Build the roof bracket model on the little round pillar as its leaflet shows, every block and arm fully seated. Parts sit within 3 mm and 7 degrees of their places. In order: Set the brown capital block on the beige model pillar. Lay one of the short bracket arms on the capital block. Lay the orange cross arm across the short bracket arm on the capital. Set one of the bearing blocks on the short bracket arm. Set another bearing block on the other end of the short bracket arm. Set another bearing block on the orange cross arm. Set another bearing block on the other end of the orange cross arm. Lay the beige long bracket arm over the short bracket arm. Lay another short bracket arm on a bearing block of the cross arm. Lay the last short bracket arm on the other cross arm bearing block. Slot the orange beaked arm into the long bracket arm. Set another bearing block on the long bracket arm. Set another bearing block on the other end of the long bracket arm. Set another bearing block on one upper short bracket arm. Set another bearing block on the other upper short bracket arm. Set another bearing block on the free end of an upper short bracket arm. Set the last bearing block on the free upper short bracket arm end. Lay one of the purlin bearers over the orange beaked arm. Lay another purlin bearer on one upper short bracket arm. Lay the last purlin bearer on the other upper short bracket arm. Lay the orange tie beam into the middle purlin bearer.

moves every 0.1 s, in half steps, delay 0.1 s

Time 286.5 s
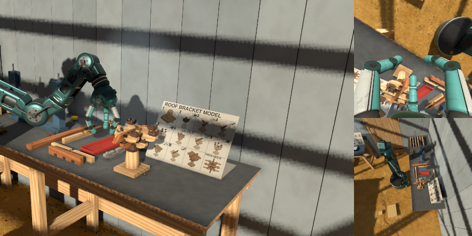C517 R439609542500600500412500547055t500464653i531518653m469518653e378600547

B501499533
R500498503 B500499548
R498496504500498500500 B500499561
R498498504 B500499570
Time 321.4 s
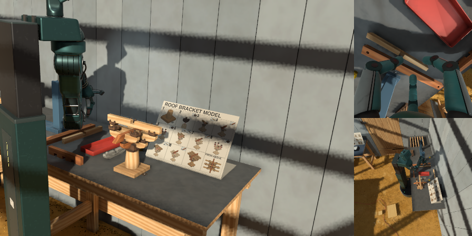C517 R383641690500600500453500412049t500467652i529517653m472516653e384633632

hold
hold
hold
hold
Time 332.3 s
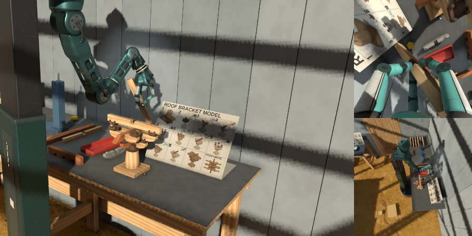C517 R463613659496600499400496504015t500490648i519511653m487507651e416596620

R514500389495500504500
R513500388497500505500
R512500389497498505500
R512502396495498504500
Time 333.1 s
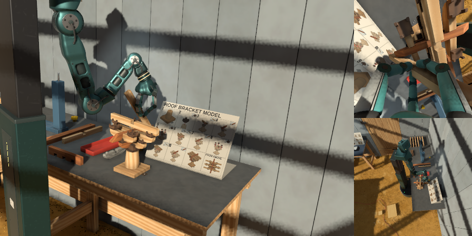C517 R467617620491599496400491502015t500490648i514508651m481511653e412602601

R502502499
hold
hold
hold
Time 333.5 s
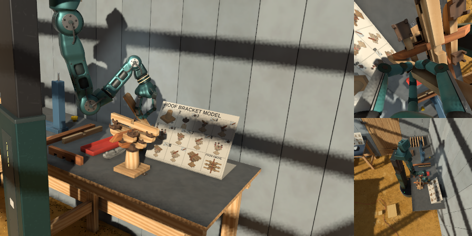C517 R467618620491599495400491502014t500490648i512507650m480511654e410602600

R500500500500500500500
hold
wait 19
R501498502
R502496506
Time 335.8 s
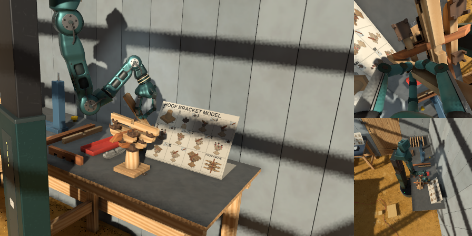C517 R467619620491599495400491502014t500490648i512507650m480511654e410602600

R505494509
R505492509i493496496
R506490511
R507490512
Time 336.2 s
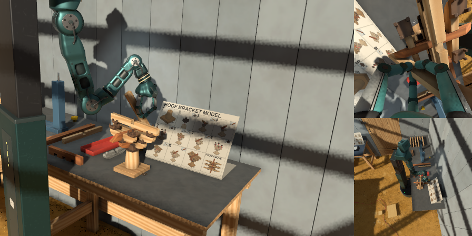C517 R468617621491599495400491502014t500490648i512507650m481511654e412602601

R506488513
R501486514
R500486516m517490491
R496486514
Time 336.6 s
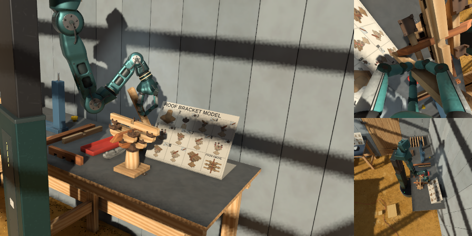C517 R469615624491599495400491502013t500490648i512507650m482511653e414601603

R496492508
hold
hold
hold
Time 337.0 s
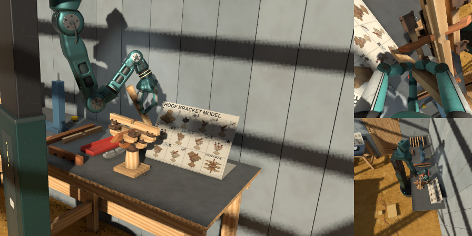C517 R468614626491599495400491502013t500490648i512507650m483510653e415601604

R499498506500498500500
R497498512500496500500
R494500515500494500500
R491500517500494500500
R486500524500490500500
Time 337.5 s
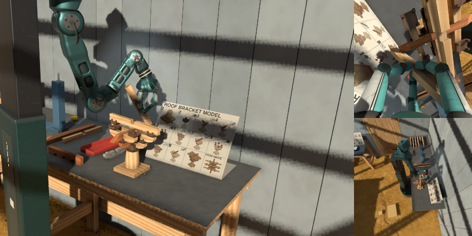C517 R468613628491599495400491500012t500490648i512507650m483510653e415600605

R482498529500488500500
R479500532500486500500
R478500533500486500500
R476500537500486500500
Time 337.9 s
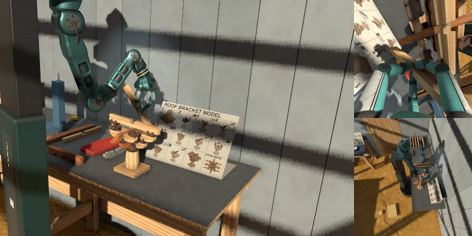C517 R464613633492599494401491492012t500490648i513507650m484510653e414600607

R473498540500484500500
R471498541501482502500
R470500539501482502500
R469504542501482502500
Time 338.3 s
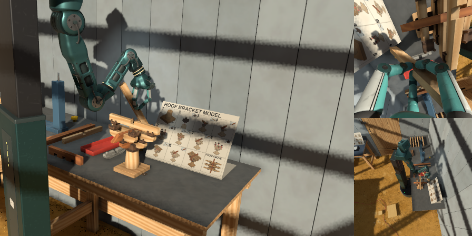C517 R459613641492599493402491481012t500490648i513507650m484509653e412600609

R470506549500482500500
R469510558500480500500
R464514564502476499500
R461520567503474500500
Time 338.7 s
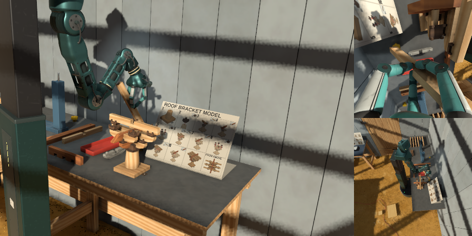C517 R453615651493599492406491468012t500490648i513507650m484509653e410600612

R458522564501476502500
R463518553501480502500
R467512539500484500500
R482506522
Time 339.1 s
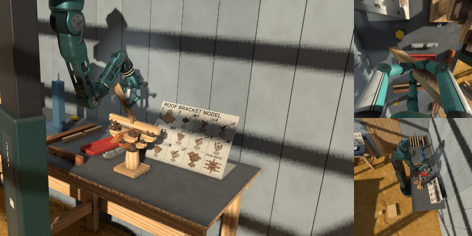C517 R445619664495599491412491453012t500490648i513507650m484509653e407600615

R493502508
hold
hold
R497500502503500500500
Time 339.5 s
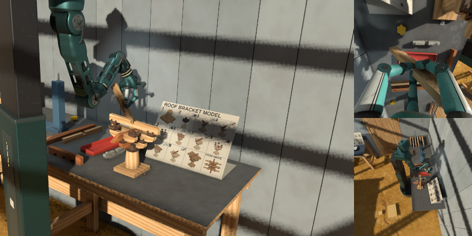C517 R442620667495599491414491449012t500490648i513507650m484509653e406600616

R496502508504500499500
R493504513508498497500
R489506519509498495500
R485510522511500494500
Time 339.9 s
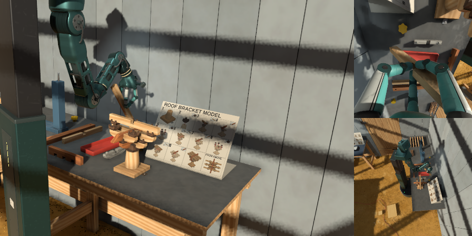C517 R442620668496600494414493449012t500490648i513507650m484509653e405600615

R483512526512500493500
R481516531515498490500
R478520533518498491500
R476522534518498491500
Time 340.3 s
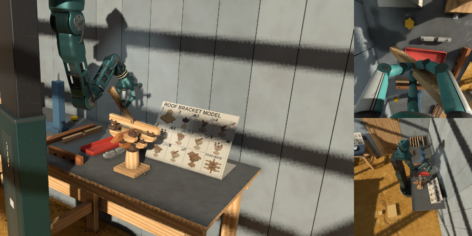C517 R438623674501600502415502448012t500490648i513507650m484509653e402601612

R473522534518498491500
R473522534520498489500
R472526530520500489500
R471526528518500491500
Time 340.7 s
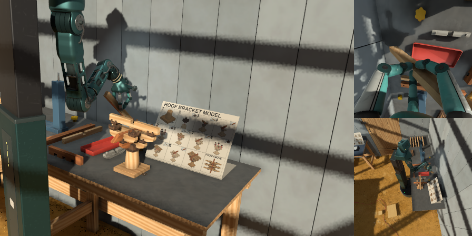C517 R434627681508599515416515448012t500490648i513507650m484509653e398603607

R470526526518498491500
R467528523518498491500
R468530520520498489500
R466530519520498489500
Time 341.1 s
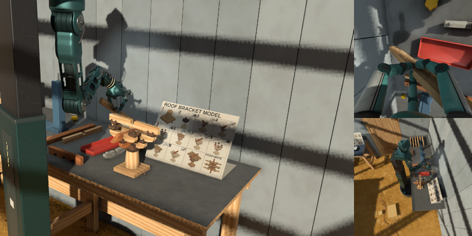C517 R428633687515595527418527450012t500490648i513507650m484509653e395604601

R464530516518498491500
R462530513518498491500
R462532510518500491500
R461532508518500491500
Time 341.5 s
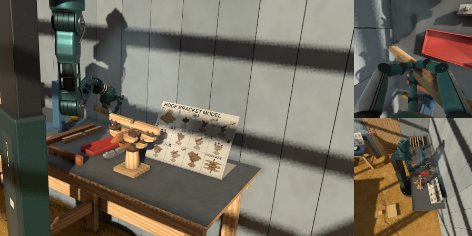C517 R421639691521589539421539453012t500490648i513507650m484509653e393604595

R459532507518498491500
R457532504518498491500
R454534500518498491500
R453534499518498491500
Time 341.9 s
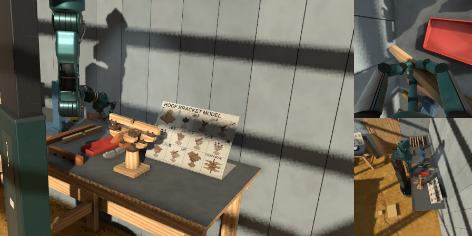C517 R412645693527582550424551459012t500490648i513507650m484509653e393604591

R452534497518498491500
R451536496518498491500
R451536496518498491500
R451536493518498491500
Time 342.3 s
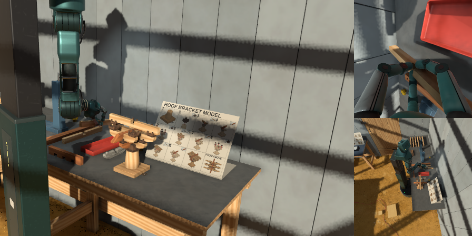C517 R403652692532572561429561465012t500490648i513507650m484509653e393604591

R454536490518498491500
R466532486515498493500
R481530482512500496500
R491524482506500498500
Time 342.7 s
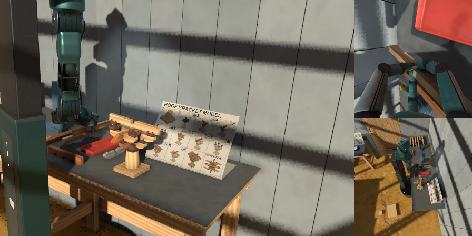C517 R394659691536562570434570472012t500490648i513507650m484509653e391604595

R493518485
R497510492
hold
R500502500
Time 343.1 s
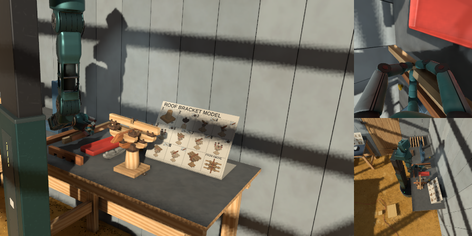C517 R392663688537559572435571474012t500490648i513507650m484509653e390604597

hold
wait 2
R500500500
R500504500
R500510500497500500500
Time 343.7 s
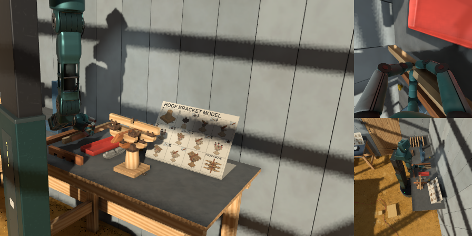C517 R392663688537560571435571474012t500490648i513507650m484509653e390604597

R500512500
R500512503497500500500
R500512503
R500512500497500500500
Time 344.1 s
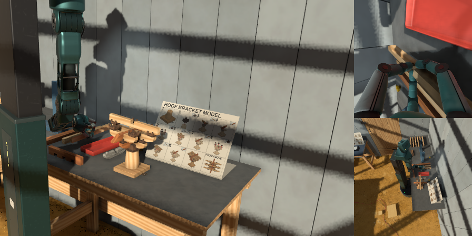C517 R392666688537561570435571473012t500490648i513507650m484509653e389604598

R502512499496500501500
R500510500
R500510500
R500512500497500500500
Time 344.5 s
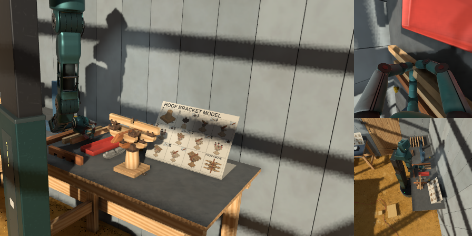C517 R392668688536562569435570471012t500490648i513507650m484509653e388604599

R498512501
R500512500
R500510500
R500510500
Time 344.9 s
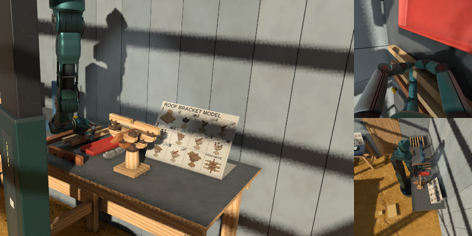C517 R392671688537563568435570470012t500490648i513507650m484509653e387604601

R500510500
R500508500
hold
hold
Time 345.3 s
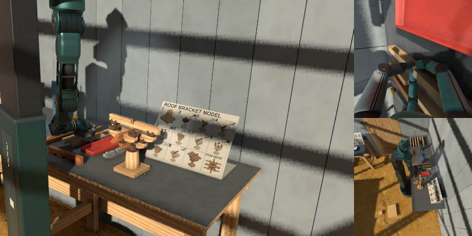C517 R392673688537563568435570471012t500490648i513507650m484509653e386603603

hold
Rt500491503i499500500m498501499
Rm497502499
Rt500491503
Rt500492502m497502499
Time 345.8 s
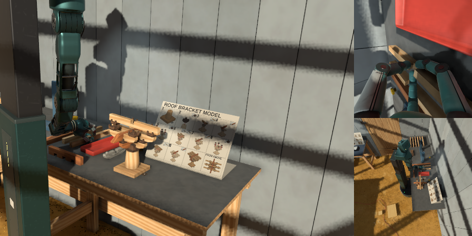C517 R392673688537563568435570471017t500484650i513507650m483510652e385603603

Rt500492502m496502500
Rt500493501m495503501
Rm494503501
Rm494503501
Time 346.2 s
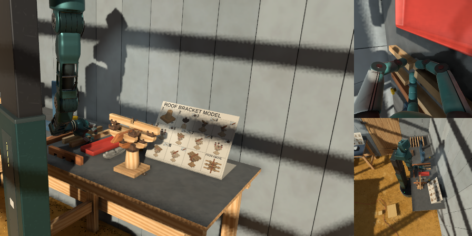C517 R392673688537563568435570470027t500474652i513507650m478512652e386603603

Rm495503501
Rm496502501
hold
hold
